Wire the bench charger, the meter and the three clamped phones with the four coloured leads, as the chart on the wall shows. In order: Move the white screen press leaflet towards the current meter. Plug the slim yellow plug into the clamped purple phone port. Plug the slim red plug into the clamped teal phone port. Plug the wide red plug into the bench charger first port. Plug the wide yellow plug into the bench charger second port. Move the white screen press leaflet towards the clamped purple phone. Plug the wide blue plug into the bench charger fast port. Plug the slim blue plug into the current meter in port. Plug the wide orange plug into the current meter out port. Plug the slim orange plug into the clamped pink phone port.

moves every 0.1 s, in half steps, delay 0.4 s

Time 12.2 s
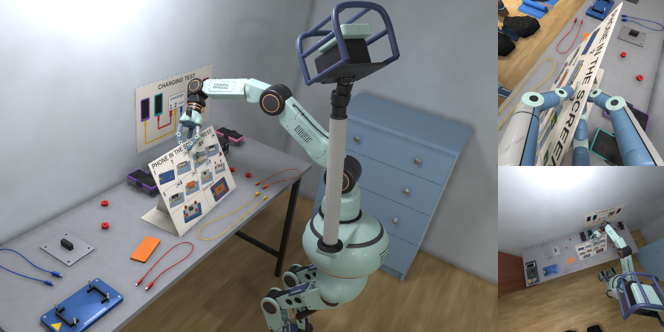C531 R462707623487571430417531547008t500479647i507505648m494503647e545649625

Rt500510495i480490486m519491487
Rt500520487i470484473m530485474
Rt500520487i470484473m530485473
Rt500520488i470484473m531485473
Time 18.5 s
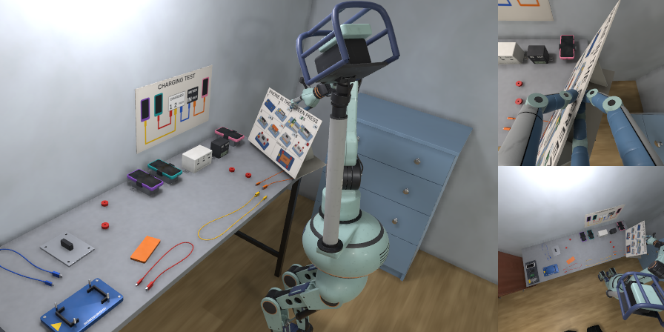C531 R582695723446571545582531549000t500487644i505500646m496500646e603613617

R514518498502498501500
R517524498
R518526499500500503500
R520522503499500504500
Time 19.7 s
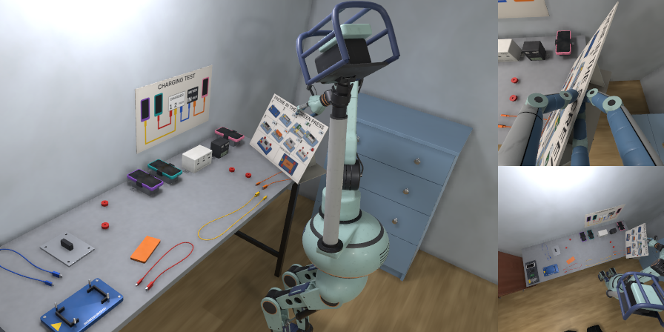C531 R591704726441568543579538549000t500487644i506500646m496500645e608617629

R504510501
hold
hold
R498504499t500515491i476488481m523489482
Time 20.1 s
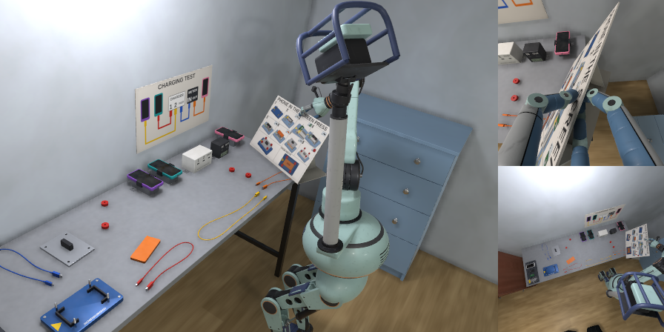C531 R596707729437566541577544547000t500487644i506500646m496500645e611620634

R500500500t500505498i491496495m509496495
Rt500499500i501500500m499500500
Rt500497500i503501500m498502500
Rt500496499i504502499m496502499
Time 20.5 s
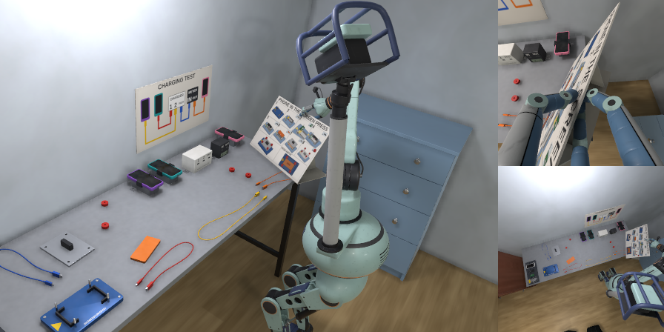C531 R596707729437566541576545547000t500487644i506500646m496500645e611620634

R500500500t500488501i512508500m486509500
Rt500488501i511509500m486510500
Rt500495501m489508501
Rt500503501m495504501
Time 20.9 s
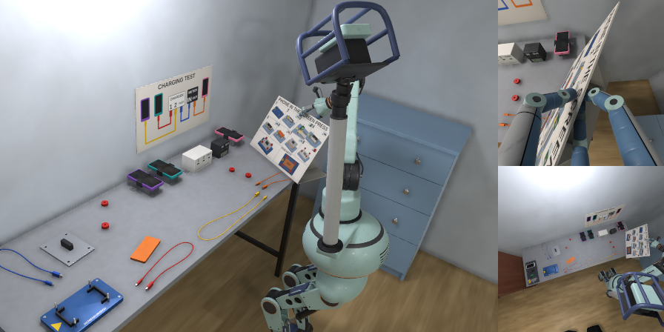C531 R596707729437566540576545547006t500483645i509502646m493501646e611620634

Rt500497501i508505500m492505501
hold
R502502501
R503500502
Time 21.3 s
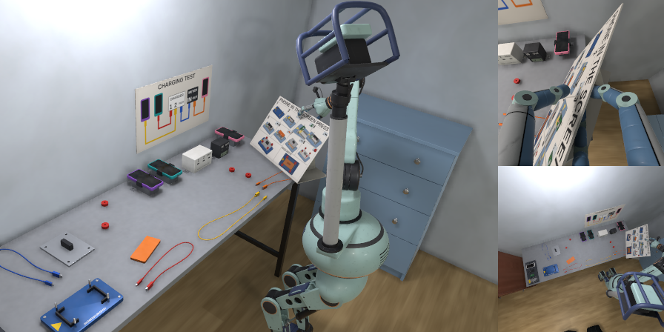C531 R596707729437566540576545547030t500475646i519511646m480511646e611620634

R503496502
R508486503
R516474505502500501500
R525460507
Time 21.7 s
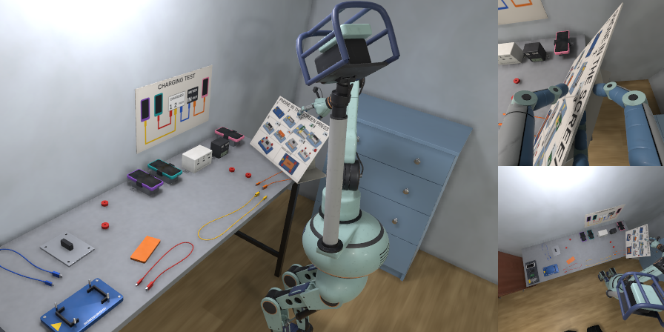C531 R597707730437566540576545547044t500470647i526514646m474514647e611620635

R531450509
R528454507
R522468505
R512484502498500499500
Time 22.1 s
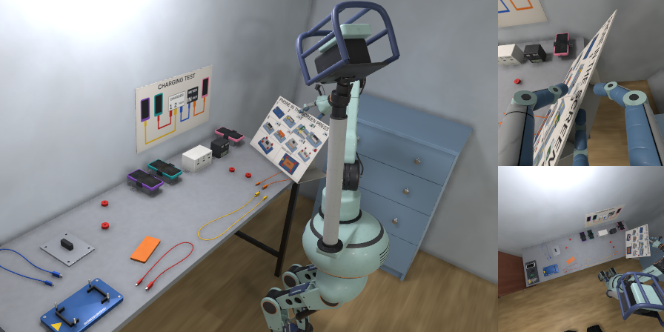C531 R599703731436566541576545547044t500470647i526515646m474515647e612620634

hold
hold
hold
R488492506503494492500
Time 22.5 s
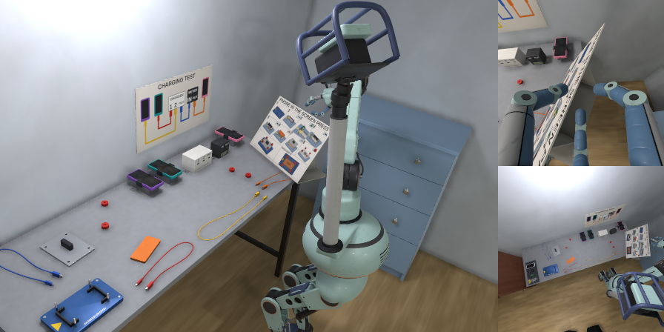C531 R605695732436566541576545547044t500470647i526515646m474515647e614619633

R473482509506486482500
R449464513510476467500
R426454513516468457500
R404464495514464457500
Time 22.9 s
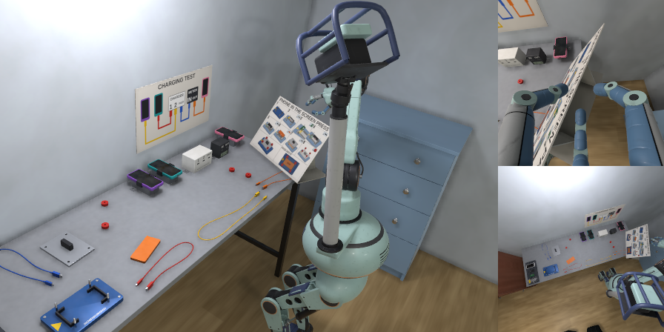C531 R604694732437567540576543548044t500470647i526515646m474515647e613619632

R390484474508464461500
R387496456507464465500
R390502449506466469500
R392508443507464472500
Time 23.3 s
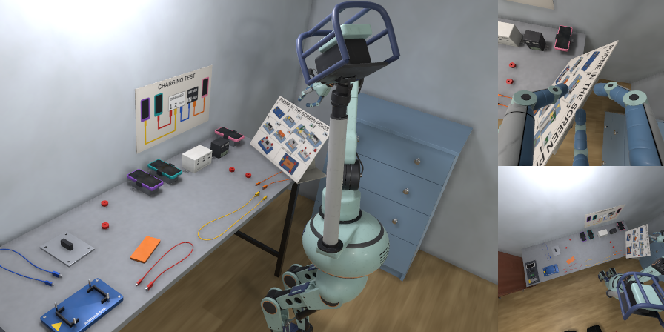C531 R589686733450580534572516568044t500470647i526515646m474515647e606617629

R395514442507464472500
R397526444507464472500
R400542449504464475500
R409560454499468479500
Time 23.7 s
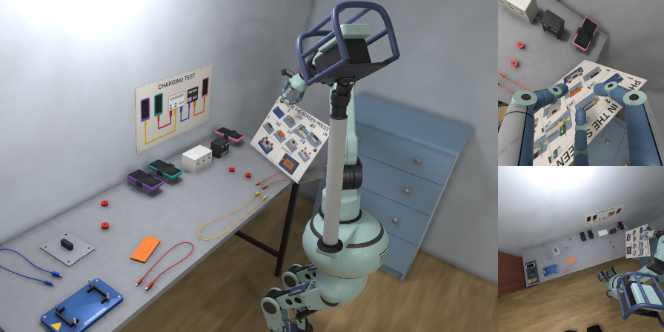C531 R565687723463589527552496585044t500470647i526515646m474515647e597615621

R420574457495472481500
R428586458491474483500
R435594459488476486500
R441596458488478486500
